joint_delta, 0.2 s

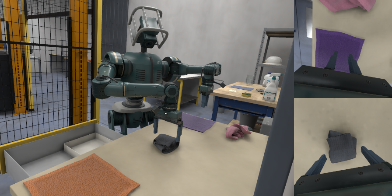R joints 76 26 -80 91 -103 93 -52, 485 -87 212, 1 0 -100, -91 -42 -1, 110. L joints 102 71 -97 128 -84 91 -98, 347 274 293, 0 0 -100, 42 -91 0, 33. Torso joints 377. Base. Camera 1120 -565 568, -85 48 -24, 47 88 8

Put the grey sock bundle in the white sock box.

R487497492495488485499500
